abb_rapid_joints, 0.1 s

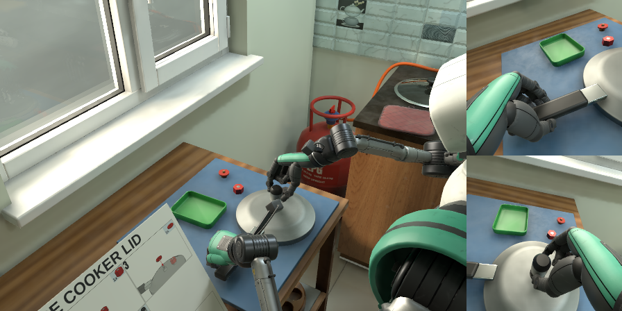R joints 44 38 -44 125 27 -80 75, 498 -51 100, 11 40 -91, 99 -15 5, 18, tips 15 24 124, 15 71 125, 6 43 74, -10 40 66, -21 40 59. L joints 13 40 -17 128 30 -71 53, 476 145 45, 9 -40 -91, -99 -12 -4, 26, tips 15 -25 124, 20 -66 125, 4 -66 125, -12 -66 122, -28 -66 109. Torso joints 230. Base. Camera -2 690 819, 54 -62 -56, -76 -64 -3
T_ROB_R: MoveAbsJ [43.7,38.0,-44.1,125.0,27.4,-80.0,74.6], vmax, fine, tool0;
T_ROB_R: g_MoveTo 18.4;
T_ROB_R: Set_thumb [15.4,23.9,124.2];
T_ROB_R: Set_index [15.4,71.4,125.4];
T_ROB_R: Set_middle [5.7,43.3,73.8];
T_ROB_R: Set_ring [-10.1,40.3,66.1];
T_ROB_R: Set_little [-21.5,39.5,59.3];
T_ROB_L: MoveAbsJ [13.5,39.5,-16.8,128.4,30.3,-70.5,52.8], vmax, fine, tool0;
T_ROB_L: g_MoveTo 26.1;
T_ROB_L: Set_thumb [15.2,-24.9,124.2];
T_ROB_L: Set_index [20.2,-65.8,125.4];
T_ROB_L: Set_middle [4.2,-66.2,125.4];
T_ROB_L: Set_ring [-12.5,-66.1,121.5];
T_ROB_L: Set_little [-28.0,-65.8,109.3];
Set_torso [229.5];
Set_base [0.0,0.0,0.0];

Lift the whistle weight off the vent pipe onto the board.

T_ROB_R: MoveAbsJ [43.7,37.9,-44.1,124.9,27.4,-80.0,74.6], vmax, fine, tool0;
T_ROB_R: g_MoveTo 0.0;
T_ROB_R: Set_thumb [15.3,30.8,123.6];
T_ROB_R: Set_index [14.9,68.9,124.7];
T_ROB_R: Set_middle [5.5,43.5,74.3];
T_ROB_R: Set_ring [-9.7,40.4,65.8];
T_ROB_R: Set_little [-21.2,39.8,59.4];
T_ROB_L: MoveAbsJ [13.5,39.4,-16.8,128.3,30.2,-70.6,53.0], vmax, fine, tool0;
T_ROB_L: g_MoveTo 11.1;
T_ROB_L: Set_thumb [16.6,-56.9,112.2];
T_ROB_L: Set_index [19.6,-48.8,119.7];
T_ROB_L: Set_middle [4.6,-58.2,122.9];
T_ROB_L: Set_ring [-11.8,-61.5,120.1];
T_ROB_L: Set_little [-27.6,-63.1,108.6];
Set_base [-0.1,0.3,0.0];
